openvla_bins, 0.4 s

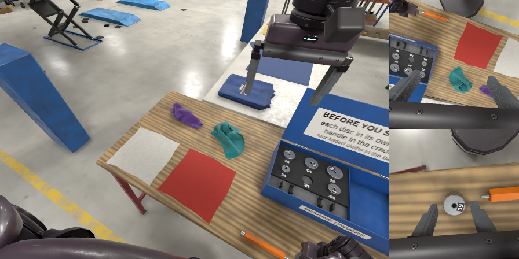R 366 435 574, 0 66 75, -87 -36 32, 53. L 165 -71 339, 0 66 75, -96 -22 19, 110. Base. Head 17 49. Camera 759, 0 -66 -75

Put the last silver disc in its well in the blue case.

128 137 137 128 128 128 123 128 128 128 128 128 128 255 128 128 128 128 128
